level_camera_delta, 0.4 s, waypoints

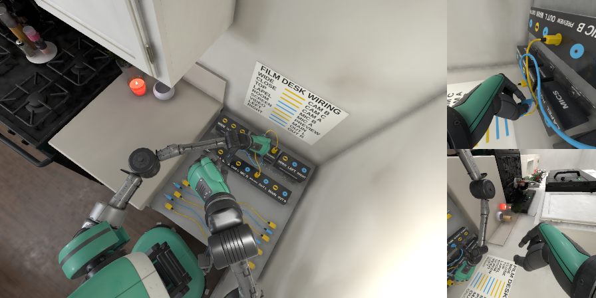R 27 519 154, 38 67 64, -85 -1 52, 10, tips 15 29 125, 15 65 125, 6 44 74, -10 40 66, -21 39 60. L 262 923 391, 42 66 62, -84 2 54, 1, tips 15 -35 124, 16 -56 126, 6 -45 63, -10 -43 56, -22 -42 51. Base. Camera 1028, 8 93 36, 100 -8 0

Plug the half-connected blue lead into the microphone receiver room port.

R500500500499501499501t500500500i499500500m500500499r500500500l500500500 L500506500500500500499t500485495i503518493m500501500r500501500l501501501 B500500500
